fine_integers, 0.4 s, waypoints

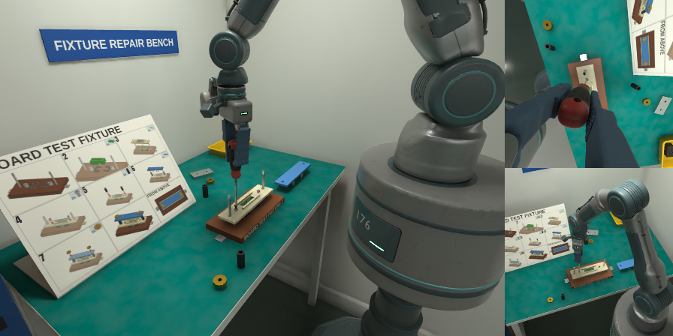R 427 -222 204, 1 0 -100, 20 -98 0, 30. Base. Camera 589 408 483, -29 -85 -43, -95 32 0
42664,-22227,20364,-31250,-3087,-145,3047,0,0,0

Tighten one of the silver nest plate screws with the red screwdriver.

42855,-21962,21072,-30393,-7749,-121,2125,-7,-4,-3
